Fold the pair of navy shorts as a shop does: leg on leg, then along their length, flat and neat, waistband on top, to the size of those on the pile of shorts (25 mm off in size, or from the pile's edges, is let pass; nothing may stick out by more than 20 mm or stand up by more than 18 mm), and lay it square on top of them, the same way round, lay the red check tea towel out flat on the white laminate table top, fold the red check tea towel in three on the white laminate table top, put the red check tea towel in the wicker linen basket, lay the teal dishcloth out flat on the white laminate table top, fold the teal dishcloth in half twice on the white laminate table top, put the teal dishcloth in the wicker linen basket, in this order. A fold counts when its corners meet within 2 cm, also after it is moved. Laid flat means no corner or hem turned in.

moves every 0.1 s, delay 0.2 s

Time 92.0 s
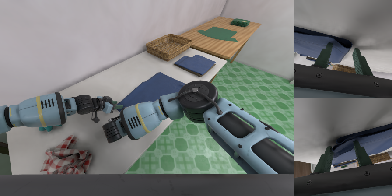C550 R489634323536570562417493555046e537559295 L456633347550570551424507565046e377561274 E500550

hold
L499503500500500501497
R501503500499500499497
L498504500499500501497
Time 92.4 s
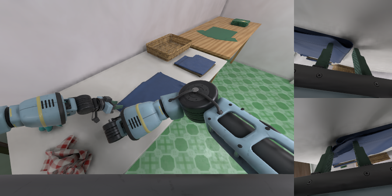C550 R489634323535570562417493555044e537558295 L456633347550570551424506565044e377561274 E500550

R501502499499500500497
L498504501500499501497
R501503500498501499497
L498504501500500502497
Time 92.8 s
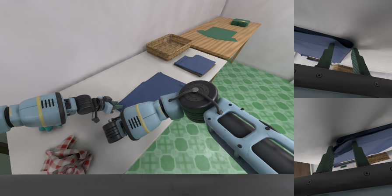C550 R489634323535570563417492555039e537558295 L457633347551570551425507565037e377561274 E500550

R501503500499500499497 L498504501
L497504501499500501497
R502503500499500500497 L497504501499499501500
L497504502500499502497
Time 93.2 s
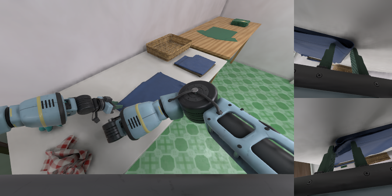C550 R489634323535570562417493555035e537559295 L457633347551570551425507566033e377561274 E500550

R502503499499500499497
L497504502500499501497
R501503500498501499497
L497504502500500502497
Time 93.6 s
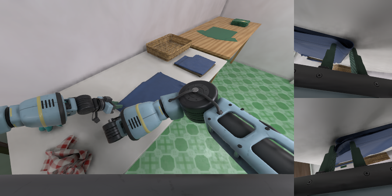C550 R489634323535570563417493555031e537559295 L457633347551570551425507565029e377561274 E500550

R502503500499500499497
L497504501499499501497
R502503500499500500497 L497504501499499501500
L497504501500500502497
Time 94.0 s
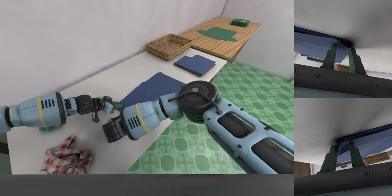C550 R489633323535570562417493555028e537559295 L457633347551570551425507566025e377561274 E500550

R502503500499501499497
L497504502500499501497
R502503500498500499497
L496504502500499502497
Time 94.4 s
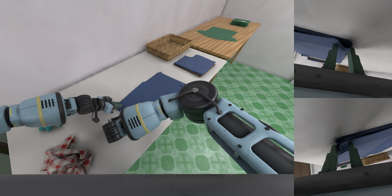C550 R489633323535570562417493555024e537559295 L457633347551570551425507566022e377561274 E500550

R502503500499500500497
L496504501499499502497
R501503500499500499497
L496504502500500501497
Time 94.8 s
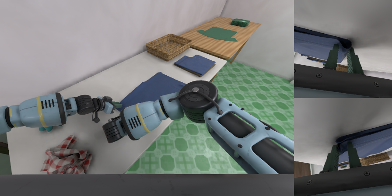C550 R489633323535570562417493555020e537559295 L457633347551570551425507565019e377561274 E500550

R501503500499501499497
L496504502500499502497
R501503500499500500497
L496504502500499501497
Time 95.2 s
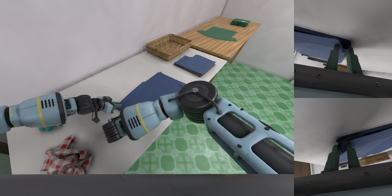C550 R489633323535570562417493555017e537559295 L457633347551569551425507566017e377561274 E500550

R501503500499500500497
L496504502499499502497
R501504500499500499497
L496505501500500502497
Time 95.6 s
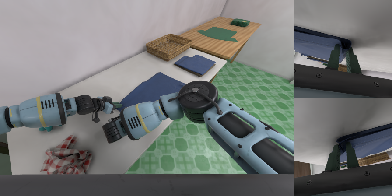C550 R489633323535570562417493555015e537559295 L457633347551569551425507565014e377561274 E500550

R502503500498500500497
R501503500 L497504501500499501497
R500504501499501500497
L498505500499499502497
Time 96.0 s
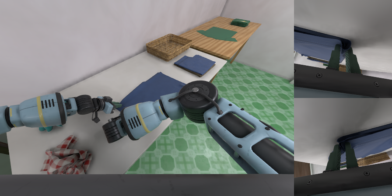C550 R489633323535570562417493555012e537559295 L457633347551569551425507566013e377561274 E500550

R499503501499500499500 L499505500
R499503502 L500504499499500501497
R498504502499500500497
R498504502 L500505499
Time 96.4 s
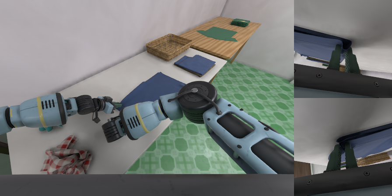C550 R488633323536570562417493555011e537559295 L457633347550570551424506565012e377562274 E500550

R498503502 L501505498
R498504502499500500497 L501504498499500501497
R498504502 L501505498
R498503502 L502505498
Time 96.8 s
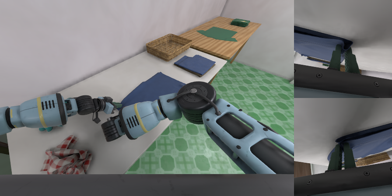C550 R488633324536570562417493555004e536559294 L458633346550570551424507565010e377562274 E500550

R498504502 L502504497
R498504502 L502505497
R499503501499499500507 L501505498
hold
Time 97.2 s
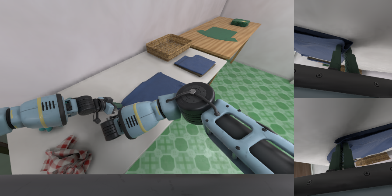C550 R487633325536570562417494556004e535559294 L458633346550570551424506565010e377562273 E500550

hold
hold
hold
R499501501499500501540
R500498500499500501540
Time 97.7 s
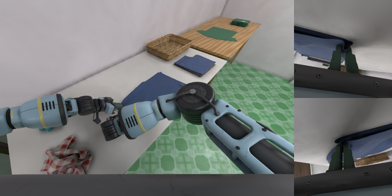C550 R487633325536570562417494555004e535559294 L459633346550570551424506565010e377563273 E500550

R502495499499500500538
R504493498500500500500
R503493500501498502500
R502494502502497503500
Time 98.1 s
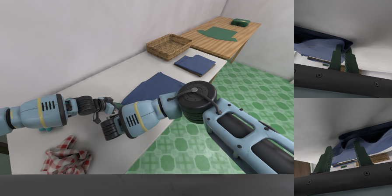C550 R487632324536570561417494555047e536558294 L459633346550570551424507565010e377563273 E500550

R503495502502496503500e510490505
R505496501502496503500 Le501499502
hold
hold
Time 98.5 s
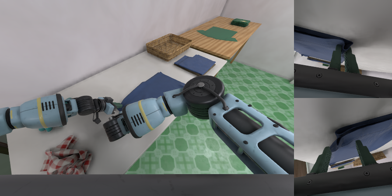C550 R489629324530570565415489551056e540555296 L459632346550570551424507565010e377562273 E500550

hold
R499503500500499500494
R498505501
R497509501501499501500
R496511501501499501500e501514497
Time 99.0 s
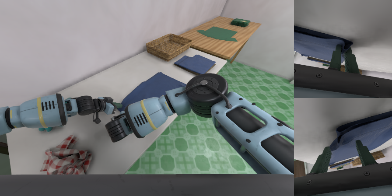C550 R489629324528570566414488550051e541554297 L459632346550570551424507565010e377562273 E500550

R497510501501498501500e503514498
R499507502e503511499
hold
hold
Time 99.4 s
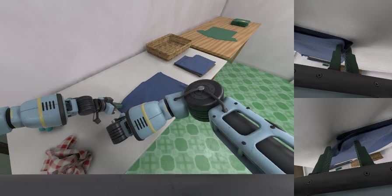C550 R488633325526569567413486548050e541559296 L459633346550570551424507565010e378562273 E500550

hold
R500503501
R500504501
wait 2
R497504503501498503488
R495504504502496504500
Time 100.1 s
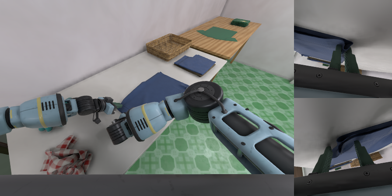C550 R488633325526569568413486547050e542560296 L459632346550570551424506565010e377562274 E500550

R495504505502496504500
hold
R497504504
hold
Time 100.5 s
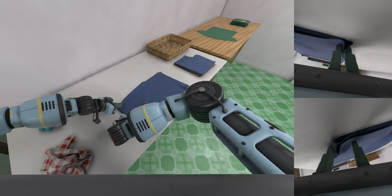C550 R487633325522568570412483544040e542560296 L458632346550570551424506565010e377562274 E500550

hold
R495504506502496505490
R493504507504493507490e512505501
R495504507503494506490e511506501
hold
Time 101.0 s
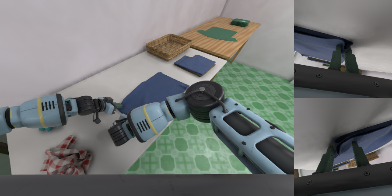C550 R487633325520568571411482543036e543560297 L459632346550570551424506565010e377562274 E500550

hold
hold
R496505507504494506490
R495505508507490509500e518506502
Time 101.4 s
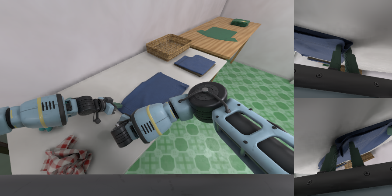C550 R486633326514567573410477538027e545561297 L459632346550570551424506565010e377562274 E500550

R497504506505492507500e516507501
R498505506
hold
hold
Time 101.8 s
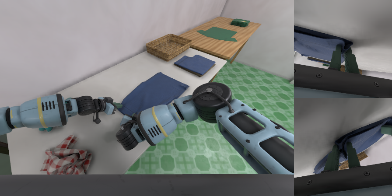C550 R485633327503563578409469529018e549562297 L458632346550570551424506565009e377562274 E500550

R497505506501497503494
R496505507502496504500e509507499
R497504505501497503496e508508499
hold
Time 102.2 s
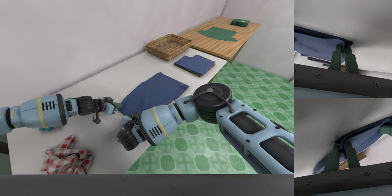C550 R484633327501562578409467527013e550563297 L459633346550570551424506565010e377562274 E500550

R499504504500499501497
hold
R500504503500500500497
hold
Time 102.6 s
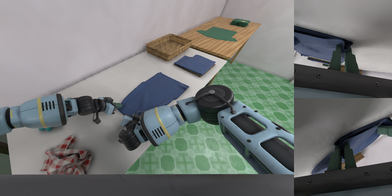C550 R484633327498561579410465524008e552564297 L459632346550570551424506565010e377562274 E500550

hold
hold
R501501501497500500497 L500501501498501501497
R502497502496501500504 L501498502496502501500
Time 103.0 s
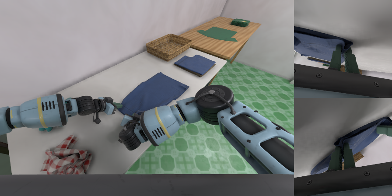C550 R483633328497560580410464524006e552565297 L459632346550570551424507565010e377562274 E500550

R503492503494502500500 L502492503494503501497
R503486503493503500500 L503486504493503501500
R503484502493503501500e505486504 L503484505493503500500e507476512
R503484502493503501500 L503485504493504500500
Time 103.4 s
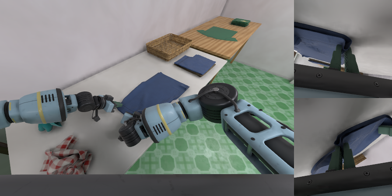C550 R484630328498565576410466528005e554563297 L459630346551573545426510567009e379557276 E500550

R502484503493503501500 L502485504493504500500
R502484503494503500500 L503485503492504500500
R502487502495503500500 L503488503493503500500
R502491501496502500500 L502491502496502500500
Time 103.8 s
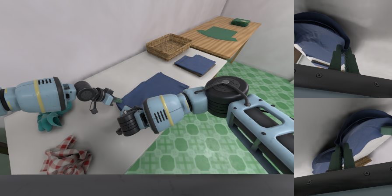C550 R485623330501573569412468535005e557557299 L460623348553577534430517569009e381550280 E500550

L501495501498501500500
hold
hold
hold
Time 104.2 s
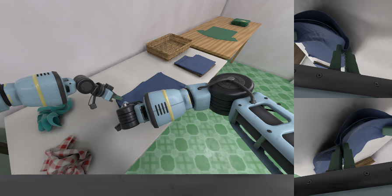C550 R486620330502576565413469539005e558555299 L461620349554579528432521570009e383549281 E500550

R501496501497500502500 L500497503498500501500
R503491503495500504500 L501492505494500502500
R505486506492500506500e517490502 L502486508491501504500
R506484507489500508500e521489501 L502483510488501506500
R506482508488500508500e523491500 L502481510487501506500
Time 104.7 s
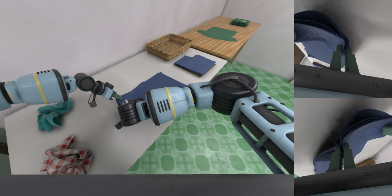C550 R487618331500578562414468540005e561554299 L461618350553581525432523569009e384548282 E500550

R506481508489500508500e521492500 L502480511487501506500
R505481507489500508500e519492500 L502481510487501506500
R505480507489500509500 L502479511488501506500
R506480507488500509500 L501479511488501506500
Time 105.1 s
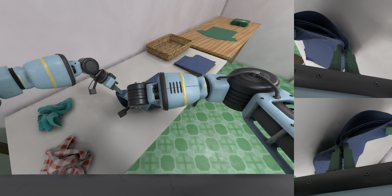C550 R489612334492586551417466544005e570551300 L462612354547588511431529566009e393544289 E500550

R507481507489500508500 L501480511488501506500
R506485505491500506500 L500484509490501506500
R505489503493500504500 L498489507493501504497
L497494504497500503504
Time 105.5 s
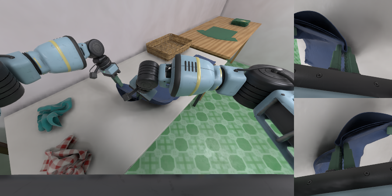C550 R491602337478591535423462551005e577548299 L464602359539592490429536561009e408540296 E500550

R502499499
R502501498499500499500 L496501502501500501500
R502501498 L496501502
hold
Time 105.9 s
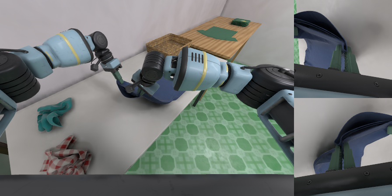C550 R492598339474592530425461553005e579548298 L464598360535592483428538558009e416539298 E500550

hold
B501499500
B505496500
B511490500
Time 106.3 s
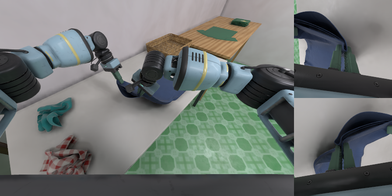C550 R492598339474592530425461553005e579548298 L464598360535592483429538559009e416539298 E500550

B518484500
B524479500
B529475500
B534471500
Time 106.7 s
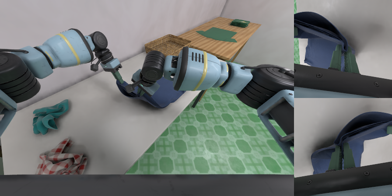C550 R492598339474592530425461553005e578548297 L464598360536592483429538559009e415539298 E500550

B538468500
B540465500
B541464500
B541464501
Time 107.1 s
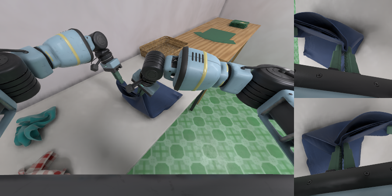C550 R492598339474592530425461553005e577548296 L464598360536592483429538559009e414539296 E500550

B541465501
B539466500
B536469500
B532472500
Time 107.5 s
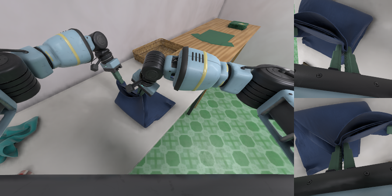C550 R492598339474592529425461553005e577548296 L464598360535592483428538559009e414539296 E500550

B527476500
B522481500
B516486500
B509492500
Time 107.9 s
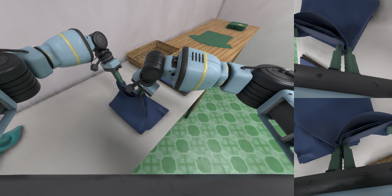C550 R492598339474592529425461553005e578548297 L464599360535592483428538558009e414539297 E500550

hold
hold
hold
hold
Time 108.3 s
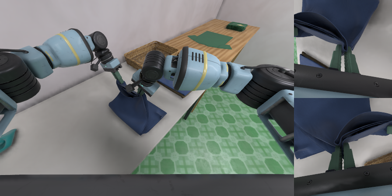C550 R492598339473592529425461553005e579548298 L464599360535592483428538558009e415539298 E500550

hold
hold
hold
R500500500500500500500 L500500500500500500500
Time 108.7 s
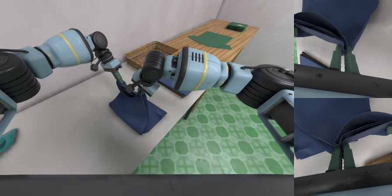C550 R492598339474592529425461553005e579548298 L464599360535592483428538559009e416539298 E500550

R500500500 L500500500
hold
hold
hold
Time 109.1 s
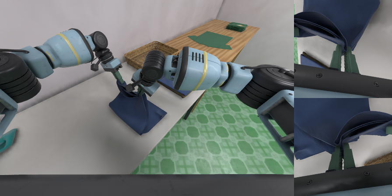C550 R492598339473592529425461553005e579548298 L465598360536592483429539558008e416539299 E500550

hold
R496501499 L502501499
R491501499 L504501497
L503501497
R498500500
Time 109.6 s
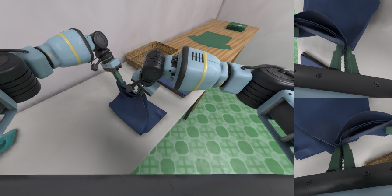C550 R491598339473592529425461553005e579548298 L465598359536592483429539558008e416539299 E500550

hold
R500500500
L500500500500500500504
R499500500
R499500499 L499500499 B501499500
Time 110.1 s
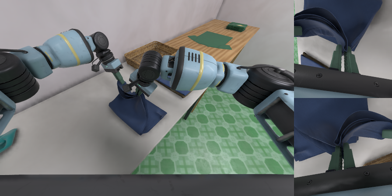C550 R489598339474592529425461553005e577548299 L466598359535592483428538558008e415539298 E500550

R498500498 L498500498 B502498500
R497500497 L497500497 B502497500
R497500497 L496500497 B503497500
R496500496 L496500496 B504496500
R495500496 L495500496 B505495500
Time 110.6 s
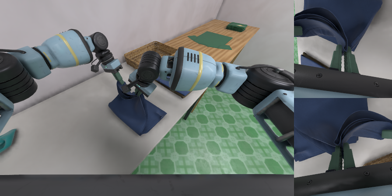C550 R488598338474592529425461553005e576548299 L465599358535592483428538558008e413539298 E500550

R494500495 L494500495 B505494500
R494500494 L494500494 B506493500
R493500492 L493500493 B507493500
R492500492 L492500493 B507492500
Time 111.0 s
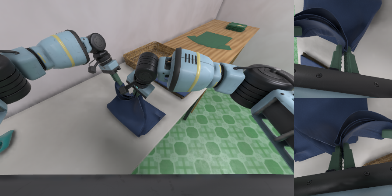C550 R486598336474592529425461553005e575548299 L463599356535592483428538558008e410539297 E500550

R491500492 L492500492 B508491500
R491500491 L491500491 B508491500
R491500491 L491500491 B509491500
R490500491 L489500491 B509490500
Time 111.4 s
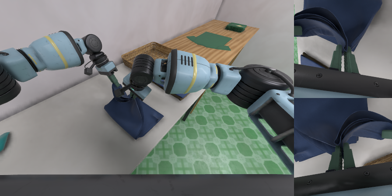C550 R483598333474592529425461553005e572548299 L460599353536592483428538558008e405538295 E500550

R489500490 L489500490e486495493 B510489500
R490500490e491496501 L489500489 B510489500
R489499489 L489500489 B511488500
R488499489 L488500489 B511488500
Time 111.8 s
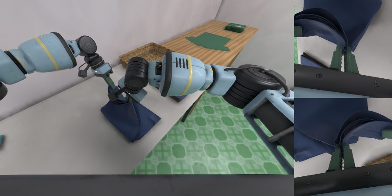C550 R479598329474592529425461553005e569549300 L456598349536592483428538558008e399537292 E500550

R488501489 L488501489 B511488500
R488500488 L488500489 B511488500
R488499488 L487499489 B511487500
R488500488 L488499488 B512487500
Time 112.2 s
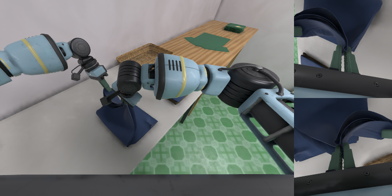C550 R474598325474592529425461553005e565548301 L451599344535592483428538559008e392536288 E500550

R488500488 L488500488 B512487500
R487500488 L488501489 B512488500
R487500489 L487500489 B511488500
R487500488 L487499488 B511488500
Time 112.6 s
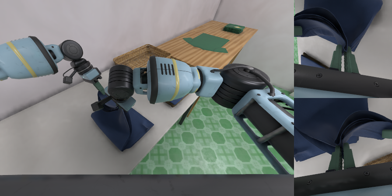C550 R468598319474592529425461553005e559548300 L445598339535592483428538559008e385536283 E500550

R489500488 L488500488 B511487500
R489500488 L488500489 B511487500
R489500489e489495499 L488500489 B511488500
R488499489e488496498 L489500489e490497490 B511489500
